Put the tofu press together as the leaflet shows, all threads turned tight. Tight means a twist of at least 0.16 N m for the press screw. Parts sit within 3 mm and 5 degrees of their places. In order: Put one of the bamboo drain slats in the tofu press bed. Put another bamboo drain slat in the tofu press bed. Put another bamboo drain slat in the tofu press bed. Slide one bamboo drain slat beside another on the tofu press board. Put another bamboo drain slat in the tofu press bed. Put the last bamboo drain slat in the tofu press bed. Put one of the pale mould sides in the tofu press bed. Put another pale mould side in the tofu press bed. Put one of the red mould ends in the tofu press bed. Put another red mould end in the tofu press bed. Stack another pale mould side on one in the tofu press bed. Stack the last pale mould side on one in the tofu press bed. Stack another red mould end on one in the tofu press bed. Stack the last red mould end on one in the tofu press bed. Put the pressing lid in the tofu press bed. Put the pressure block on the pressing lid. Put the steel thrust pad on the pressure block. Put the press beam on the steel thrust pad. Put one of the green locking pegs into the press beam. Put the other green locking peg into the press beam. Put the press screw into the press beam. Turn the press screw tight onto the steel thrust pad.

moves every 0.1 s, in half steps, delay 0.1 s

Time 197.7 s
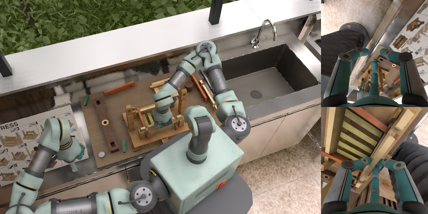C555 R505806437499600509535509407009t500484646i508508643m493508643e555726477 L419760366500600499401500516031t500524647i520488647m480488647e399724304

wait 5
R502498500
hold
hold
hold
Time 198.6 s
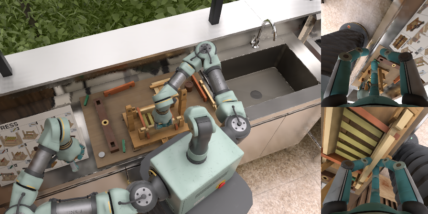C555 R504807437499600509535509407009t500484646i508508643m493508643e554727477 L419760366500600499401500516031t500524647i520488647m480488647e399724304

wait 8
Rt500507497i499496499m502495499
Rt500504498i501497500m499497500
Rt500498500i507501502m492501502
Rt500493500i512503503m487504503
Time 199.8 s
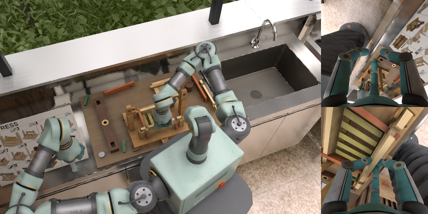C555 R504807437499600509535509407010t500484646i508508644m493508643e554727477 L419760366500600499401500516031t500524647i520488647m480488647e399724304

Rt500492500i512504503m486504503
Ri510503502m489503502
Rt500497501i504502501m496501501
hold
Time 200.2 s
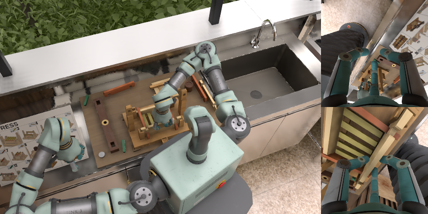C555 R504808437499600509535509407032t500476646i521512647m479512647e554727477 L419760366500600499401500516031t500524647i520488647m480488647e399724304

R504496499t500501500i499500500m501500500
R504488499t500501500
R504480499
R502470498
R502462498
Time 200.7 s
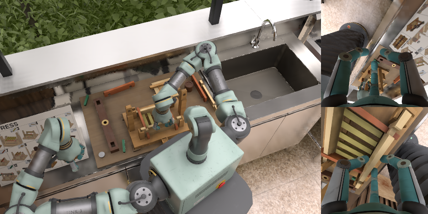C555 R505806437499600509535509407032t500476647i521512647m479512647e555726477 L419760366500600499401500516031t500524647i520488647m480488647e399724304

R502442500
R502422500
R504400501
R508386502
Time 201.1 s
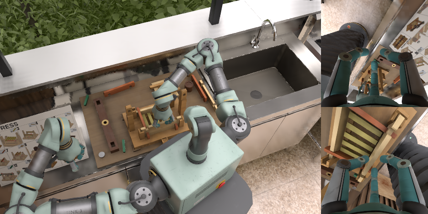C555 R504797437499600509535509407032t500477647i520512647m479512647e557719476 L419760366500600499401500516031t500524647i520488647m480488647e399724304

R527384507498504500500
R552392514498508500500t500499500i501501500
R584418527496514499500
R613446537496518499500
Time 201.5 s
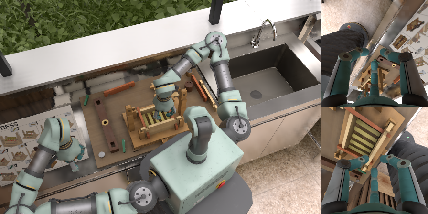C555 R507782438499600509533509406032t500476647i521512647m479512647e563711475 L419760366500600499401500516031t500524647i520488647m480488647e399724304

R632474545496522499500e662502496
R639492550496524501500e676520488
R640510554496526499500e675536480
R635522558496526499500e671550471
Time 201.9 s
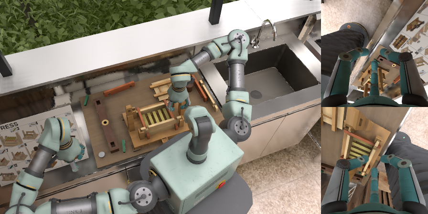C555 R527776446499600506521506403033t500476647i521513647m479512647e593710474 L420760366500600499401500516031t500524647i520488647m480488647e399724304

R628536564496524499500e665562461
R621548569496524499500e652572455
R610564575496522499500e630576452
R600576579498522500500e614576451
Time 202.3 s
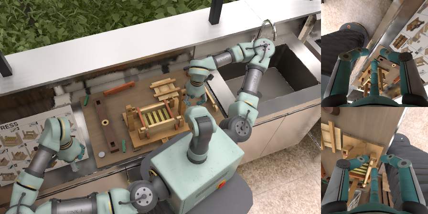C555 R544781454500600504510504401033t500476647i521513647m479512647e613718469 L420760366500600499401500516031t500524647i520488647m480488647e399724304

R588586583498520500500
R581592583498520500500
R575596584498520500500
R573598586498518500500
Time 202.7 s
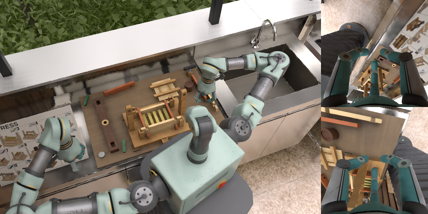C555 R560795468500600502498502400033t500476647i521513647m479512647e631732460 L420759367500600499401500516031t500524647i520488647m480488647e399724304

R573598586498518500500
R571596583500518500500
R563582572500516500500
R550566557500512500500
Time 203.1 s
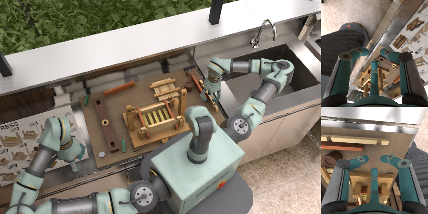C555 R571810482500600500488500401033t500476647i521513647m479512647e636737457 L420760367500600499401500516031t500524647i520488647m480488647e399724304

R532540535500508500500
R517520518
hold
hold
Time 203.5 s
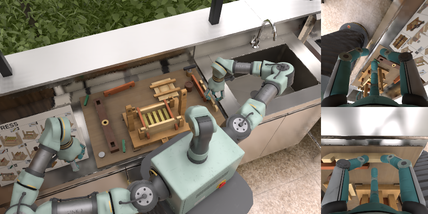C555 R576817488500600499483499401033t500476647i521513647m479512647e636739457 L420759367500600499401500516031t500524647i520488647m480488647e399724304

hold
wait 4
R497496495
hold
hold
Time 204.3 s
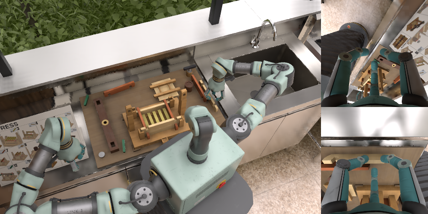C555 R576817488500600500483500401033t500476647i521513647m479512647e636739457 L420760367500600499401500516031t500524647i520488647m480488647e399724304

hold
hold
R498512498
R497526495t500505500i496498500m504498500
R497538495i496497500m505497500
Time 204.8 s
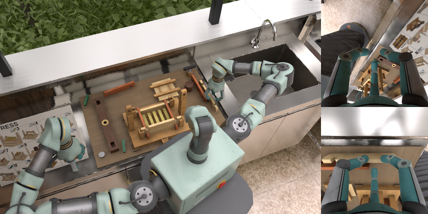C555 R576818488500600500483500401033t500476647i521513647m479512647e636739457 L420760367500600499401500516031t500524647i520488647m480488647e399724304

R499540496t500506500i496497500
R500530498t500506500i495497500m505497500
Ri495497500m504498500
Rt500502499i497499499m503499499
